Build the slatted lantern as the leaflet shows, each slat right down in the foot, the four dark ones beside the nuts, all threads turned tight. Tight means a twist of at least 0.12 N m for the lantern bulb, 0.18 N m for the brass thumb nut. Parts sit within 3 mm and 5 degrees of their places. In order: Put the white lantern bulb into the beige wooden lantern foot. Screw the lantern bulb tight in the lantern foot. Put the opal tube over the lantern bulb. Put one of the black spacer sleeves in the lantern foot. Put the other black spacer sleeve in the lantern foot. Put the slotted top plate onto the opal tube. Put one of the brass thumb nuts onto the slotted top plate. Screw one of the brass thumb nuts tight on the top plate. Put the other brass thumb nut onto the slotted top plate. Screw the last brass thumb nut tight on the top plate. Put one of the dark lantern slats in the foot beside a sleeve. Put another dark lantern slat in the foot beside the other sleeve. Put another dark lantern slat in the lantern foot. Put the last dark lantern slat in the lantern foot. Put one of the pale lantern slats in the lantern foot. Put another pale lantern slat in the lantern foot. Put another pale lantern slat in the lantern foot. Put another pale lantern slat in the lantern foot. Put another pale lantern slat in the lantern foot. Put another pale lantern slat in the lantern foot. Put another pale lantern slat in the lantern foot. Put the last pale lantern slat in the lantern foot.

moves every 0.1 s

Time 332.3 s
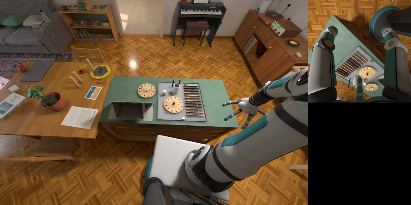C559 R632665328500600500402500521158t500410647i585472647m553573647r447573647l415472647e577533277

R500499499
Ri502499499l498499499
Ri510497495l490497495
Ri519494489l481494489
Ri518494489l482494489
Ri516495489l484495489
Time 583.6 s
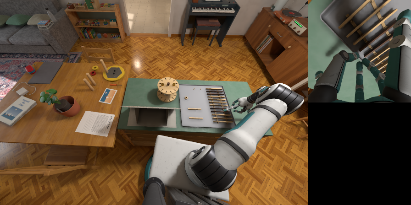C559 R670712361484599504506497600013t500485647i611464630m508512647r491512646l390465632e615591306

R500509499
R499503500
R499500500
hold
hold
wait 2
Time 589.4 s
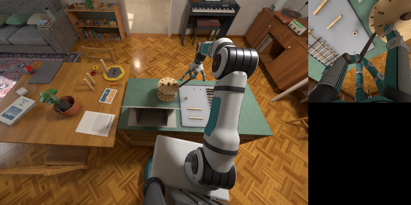C559 R573666412500600500502500600003t500491647i590471645m506508647r494508646l410471645e560559321

R460479499
R462485499
R468489500
R476491500
R487489499500499501500
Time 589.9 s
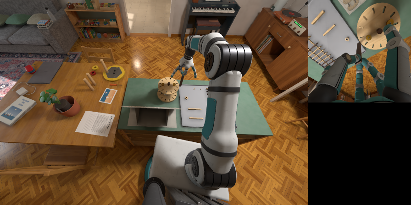C559 R555658412501600499502501600003t500491647i590471645m506508647r494508646l410471645e552555318

R499484499500497501500i499500500m492490492r506492494l501500500
R501480501500493501500
R495478504500487500500
R489481505501484500500
R487490504500486500500
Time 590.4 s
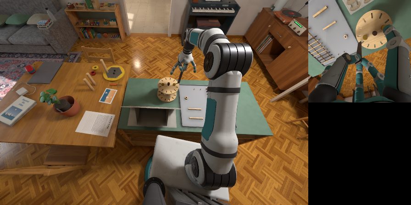C559 R551649414500600500485500599003t500491647i588471645m506508646r494508646l411471645e550554317

R491497503500491500500
R497502501500496500500
hold
hold
hold
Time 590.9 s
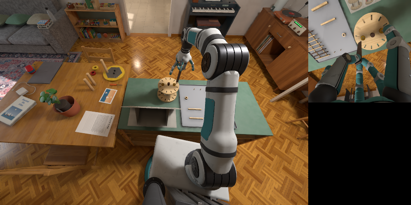C559 R549649415500600500477500597003t500491647i588471645m506508646r494508646l411471645e550555318

hold
hold
R502499498
hold
R502499498
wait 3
R501500499
R501500500
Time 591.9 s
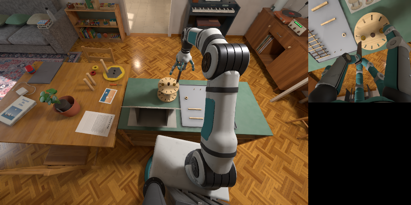C559 R549649415500600500477500597003t500491647i588471645m506508646r494508646l411471645e550555318

R501501501
R501502501
R501504501
R501504502
R501504501
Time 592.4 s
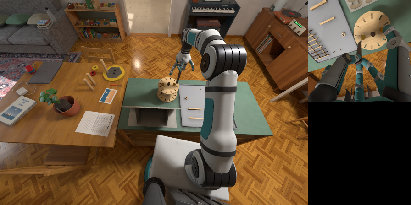C559 R549651416500600500477500597003t500491647i588471645m506508646r494508646l411471645e550557319

R501503500
R501504499t499513492m492489492r506492495
R500504499
R500505498
R501505498
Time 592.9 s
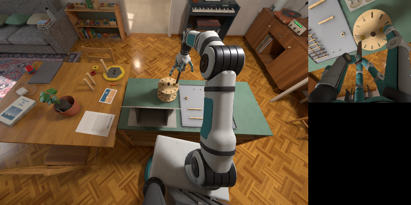C559 R549654417500600500477501597003t500491647i588471645m506508646r494508646l411471645e550558320

R501505499
R501504499
R501504498
R501504498
R501503499
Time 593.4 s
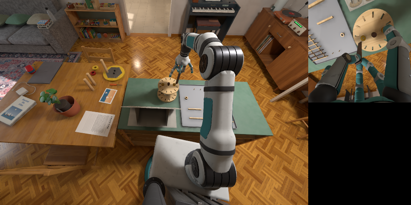C559 R549657417500600500477500597003t500491647i588471645m506508646r494508646l411471645e550559321

R500501499
hold
R501499498
hold
R501499499
hold
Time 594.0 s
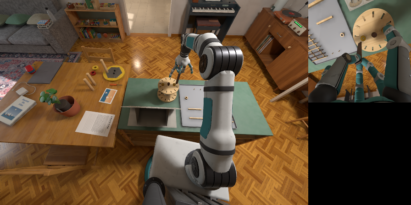C559 R549658417500600500477500597003t500491647i588471645m506508646r494508646l411471645e550559321

R499504499500500499500
R498513499500500498500
R497524499500500498500
R499533499
R501537499
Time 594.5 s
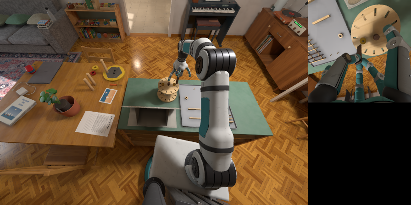C559 R548670417503600499477501597003t500491647i589471645m506508646r494508646l411471645e549563324

R502538498
R501534498
R500526498
R500518499
R501513499
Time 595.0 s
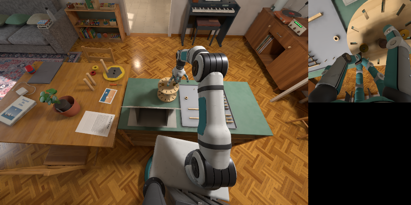C559 R548685417503600499477501597003t500491647i589471645m506508646r494508646l411471645e548570329

R501509499
R501507498
R501506498
R501504499t499514492r505492495
R501502499
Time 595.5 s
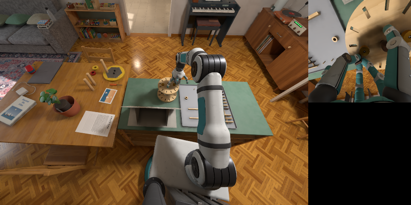C559 R548689417503600499477501597003t500491647i589471645m506508646r494508646l411471645e548573330

hold
hold
Rt499510494m495491494r504494496
R501499499500501500500t500504498m498497498r501498499
Rt500499500m500501500r500501500
hold
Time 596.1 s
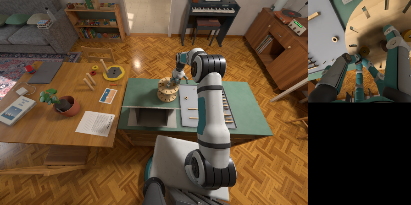C559 R548689417503600499478501598006t500490647i589471645m506509647r493509647l411471645e548573330

R500499499500499500500t500499500m500501500r500501500
R500498499m500500499r500500499
R501493499t500497499i503499499m501502499r498502499l497499499
R503486498t500495499m502502499
R508475496501501500500r499502500
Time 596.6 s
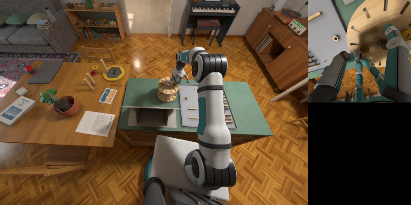C559 R549686417503600500477501597012t500486646i591470644m508511646r491511646l408470644e549571329

R515467492501501501500t500498500i510497495l491497494
R528465488500502502500i513496492l487496492
R540469484500503502500i513496492l485495490
R550480480500503502500i512496491l487496490
R555490478500503502500i510497492l491497493
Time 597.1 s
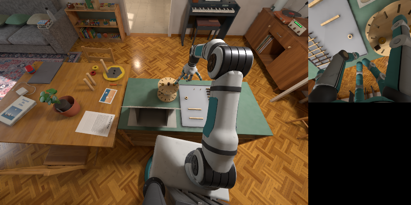C559 R568671409500600501482499598014t500485647i607465634m509512646r491512646l392465633e557559321

R559497477500504502500l494498495
R560498476501504502500
R560499475501504503500i502499498l499500499
R560499476500504503500
R561501476500504502500
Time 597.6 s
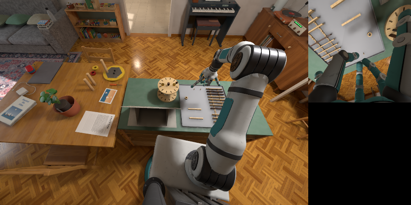C559 R600671397494600502489498599014t500485647i612464630m509512646r491512646l389464631e571555314

R560503476500504502500l497499497
R557509477500503502500l497499497
R555517478500503502500
R552525479500504502500
R551531479500504501500
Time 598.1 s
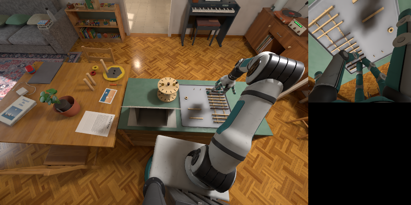C559 R630680385490599502496497600014t500485647i612464629m509512646r491512646l388464630e587561312

R550534480501503501500
R549534480501503502500
R549534480500503502500
R549535480500503501500
R548535481501503501500
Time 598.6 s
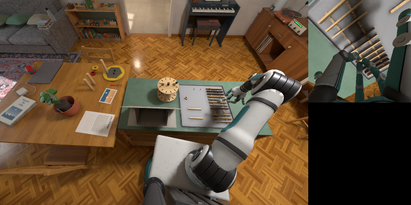C559 R657700375486599503502497600014t500485647i612464629m509512646r491512646l388464630e605579311

R544534482501503501500
R534532486500503501500
R522528490
R511521495
R503513498
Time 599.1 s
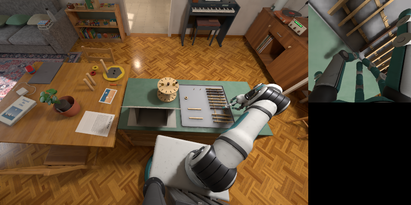C559 R670715369484599504505497600014t500485647i612464629m509512646r491512646l388464630e614599309

R499505499
hold
hold
hold
hold
R497499500
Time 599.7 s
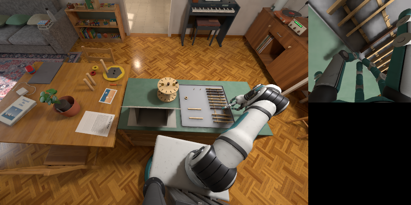C559 R670716369485599504505497600014t500485647i612464629m509512646r491512646l388464630e615599310

hold
R498498500
hold
hold
R495503499
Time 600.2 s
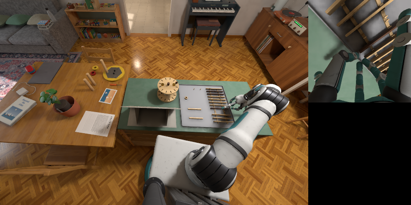C559 R670716370485599504505497600014t500485647i612464629m509512646r491512646l388464630e614599310

R492507499
R490510500
R490512500
R492512500
R495511499
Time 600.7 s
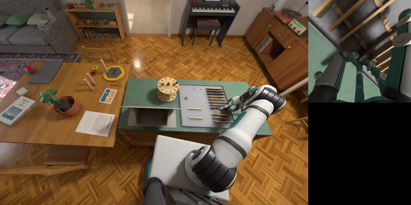C559 R666722370485599504505497600014t500485647i612464629m509512646r491512646l388464630e614600311

R498508499
R499506499
R499503499
R499502499
hold
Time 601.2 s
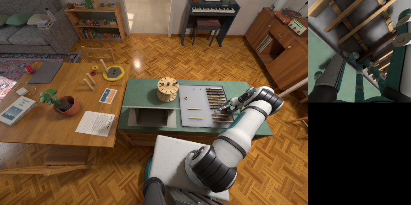C559 R665725370485599504505497600014t500485647i612464629m509512646r491512646l388464630e614603311

hold
hold
Rt500503500m498498500r502498500l499499499
Rt500505500m497497500r503497500
Rt500505500
Rt500505500m497496500r503496500l499500499
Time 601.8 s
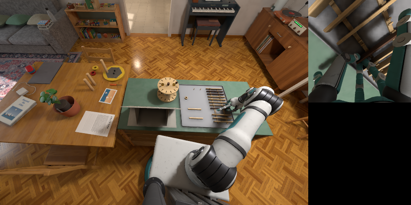C559 R665725370485599504505497600008t500489647i612464629m507510647r493510647l388463629e614603311

Rt500505500m497496500r503496500
Rt500501499m499499499r501499499
Rt500506496i499500501m497496496r503496496l501500500
Rt500511492i495502504m494493493r506492493l503501502
Rt500513492i494502505m493490493r508490493l505502505
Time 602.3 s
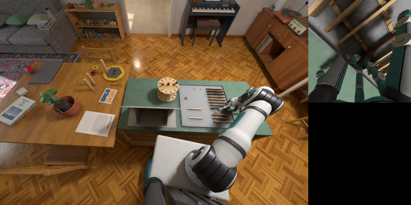C559 R665725370485599504505497600004t500491646i610464632m506508646r494508646l393465634e614603311

Ri494502505m493491494l505502504
R499496499i494502505r507491494l505502503
R498490499i494502505l504501503
R494482502i494502504l506502504
R488474506i494502504l507502504
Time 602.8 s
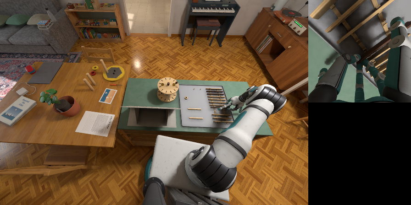C559 R664720371485599504505496600004t500491646i601467639m506508646r494508646l400468640e613599311

R478471512500500499500i494502504l505501503
R465472520500500498500i493502504l504501502
R454477527499499497500i493502504l505502502
R448482531499499497500i494502503l504502502
R445485533499500497500i495502503l504502502
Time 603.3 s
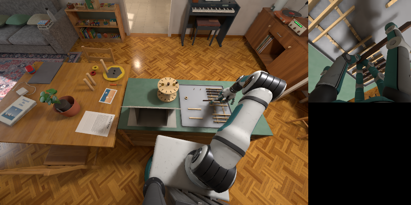C559 R642708384490599503504497600004t500491646i592470644m506508646r494508646l408470644e602584317

R445486533499500496500
R445487533499499496500l503501501
R445487533499499497500
R445486533499500497500
R446487532499500497500
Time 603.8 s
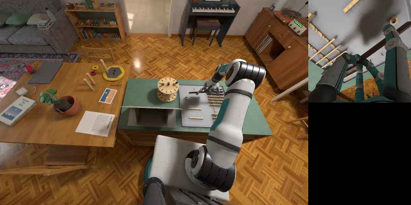C559 R613701402497600501503499600004t500491646i589471645m506508646r494508646l411471645e584578325

R446488528500499498500
R447490522500499498500
R454487513
R463480506
R474468501
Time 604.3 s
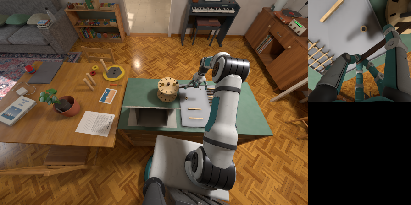C559 R589693411500600500502500600004t500491646i589471645m506508646r494508646l411471645e569575328

R483458499
R485452499
R482452499
R475455499
R467460500
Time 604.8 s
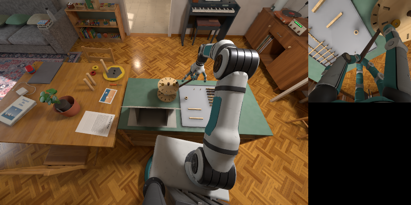C559 R577669411500600501502499600004t500491646i589471645m506508646r494508646l411471645e563561322

R463468500
R461476500
R461483500
R463487499
R472490499
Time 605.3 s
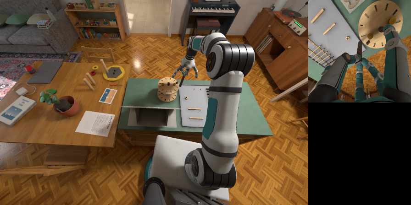C559 R557659412500600501502499600004t500491646i589471645m506508646r494508646l411471645e553555318

R485491499
R497485499
R506476499500501500500
R506468499500502500500
R497464499500503501500
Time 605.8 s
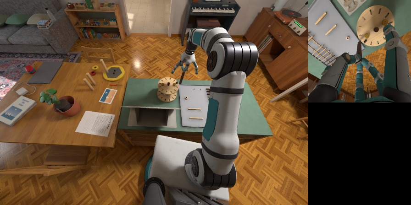C559 R555647412500600500504500600004t500491646i589471645m506508646r494508646l411471645e552552315

R482468500500504500500
R466479501500506500500
R453490503499507500500
R447496504500508500500
R446499504500508500500
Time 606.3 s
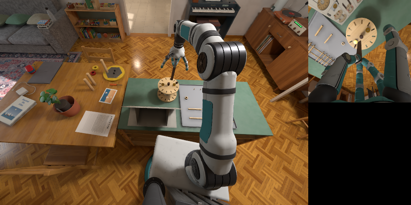C559 R533640414500600500517500599004t500491646i589471645m506508646r494508646l411471645e545552315

R446499503500508501500
R452504503500507501500
R461512501500506501500
R475517501500505500500
R488518500
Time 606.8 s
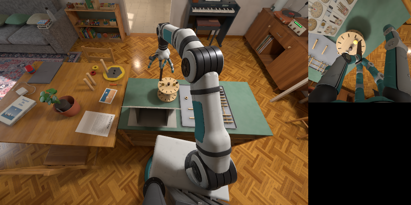C559 R512645416501600499528500596004t500491646i589471645m506508646r494508646l411471645e535558319

R497514499501501501500
R500507498
R501502498
hold
hold
hold
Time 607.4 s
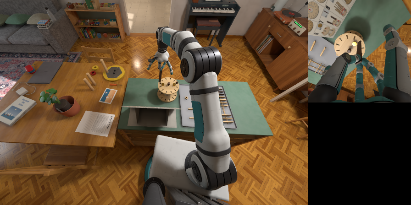C559 R512649416500600500529500596004t500491646i589471645m506508646r494508646l411471645e534559320

hold
hold
R502499498
R503499498
hold
R501498498
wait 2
R501499499
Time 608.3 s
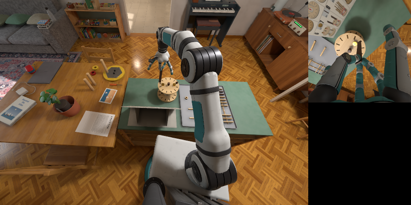C559 R512649416500600500529500596004t500491646i589471645m506508646r494508646l411471645e535559319

R502500500
R503501501
R503502502
R503503503
R503503502
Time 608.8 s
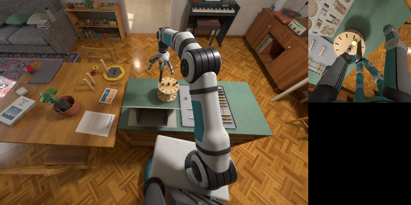C559 R513651418500600500528500596004t500491646i589471645m506508646r494508646l411471645e535560321

R502503501
R502503500
R502504500
R501504499t501512493r505491494
R501505498
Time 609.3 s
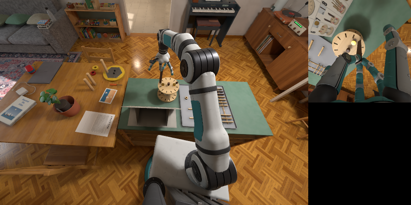C559 R513653418500600500528500596004t500491646i589471645m506508646r494508646l411471645e535562322

R501505498
R501505498
R500504499
R500504499
R501504499
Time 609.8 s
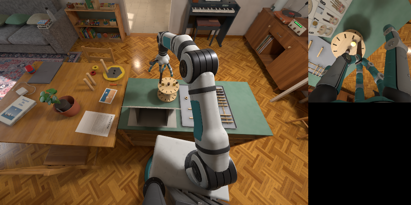C559 R513656418500600500529500596004t500491646i589471645m506508646r494508646l411471645e535563322

R501503498
R501501498
hold
R501499499
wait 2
R498508498500500498500
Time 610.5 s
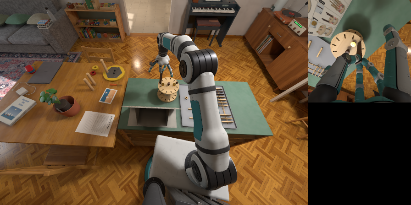C559 R513658418500600500529500596004t500491646i589471645m506508646r494508646l411471645e535563323

R496519497501501497500
R497530497501501497500
R500536498
R501538499
R501536499
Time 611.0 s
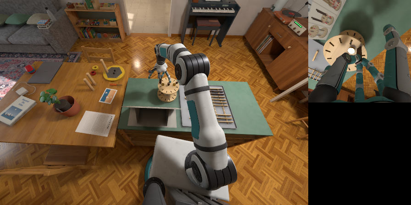C559 R512676418503600501529498596004t500491646i589471645m506508646r494508646l411471645e532570326

R501530498
R501523498
R501515499
R501510499
R501508499
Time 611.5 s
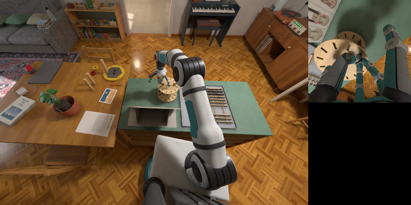C559 R512686418503600501529498596004t500491646i589471645m506508646r494508646l411471645e531575329

R501507499
R501505499
R501503498
hold
hold
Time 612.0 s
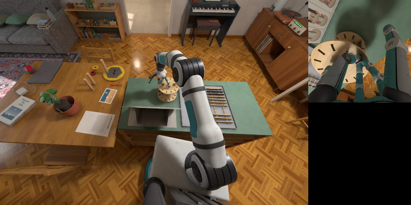C559 R512689418503600501529498596004t500491646i589471645m506508646r494508646l411471645e531577330

hold
Rt500506496m497495497r503495497
Rt500501500m499500500r500499500
Rt500499500m500501500r500501500
Rm501501500r500501500
Rt500499499r500501499
